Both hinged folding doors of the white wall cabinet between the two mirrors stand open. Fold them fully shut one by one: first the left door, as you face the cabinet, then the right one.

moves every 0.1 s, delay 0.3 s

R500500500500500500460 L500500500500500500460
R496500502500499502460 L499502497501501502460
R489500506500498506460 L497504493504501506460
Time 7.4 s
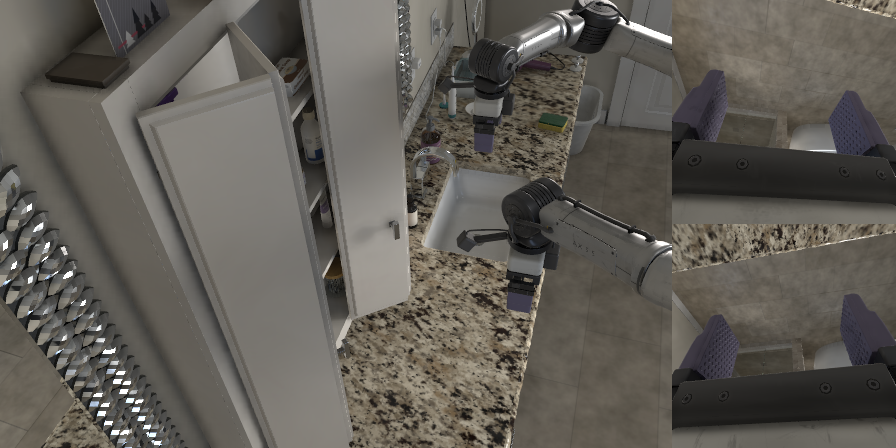C543 R561707527500600500535500594094e624675577 L558711423500600500535500594094e605651357

R482500510501497511460 L495507488507502510500
R477500512501495514460 L493509484508503512460
R473500512501495515460 L492510481509504513460
R472500511501495516460 L491510480509504514460
R472499511502495516460 L489510480509503515460
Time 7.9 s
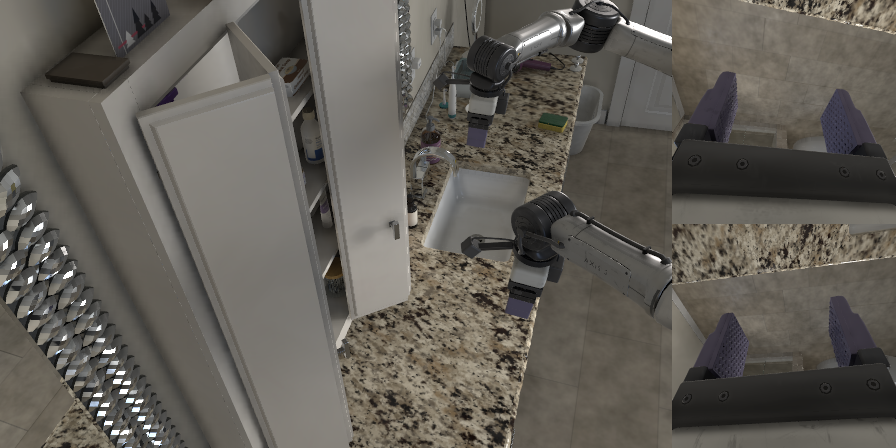C543 R554707531485599500530504595066e625675579 L556714418487599509538497592068e609660348

R472499513502495516460 L488510480509503515460
R473499514501495516462 L485510480509503514460
R475499514501495516500 L483511480509503514500
R475498514501494516500 L479510480509503514500
R475499515501494516500 L476510481509503514500e511554502
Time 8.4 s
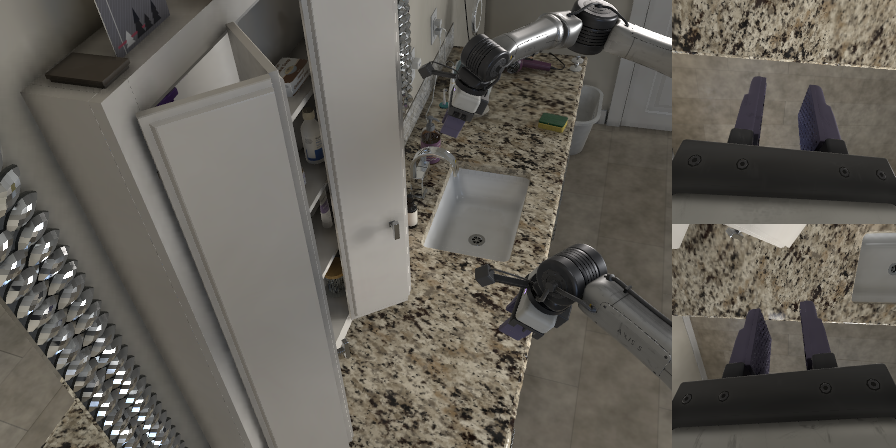C543 R538707537457590500518509598021e626679581 L549719407462588528546492588023e619692333

R475499513501495515500 L470508483509503514500
R477498507501496513500 L465507485509503514500
R481498502500497511500 L459505489509504514500
R486499498500498508500 L455504493510504514500
R492499498500499505500 L454501497509503513500
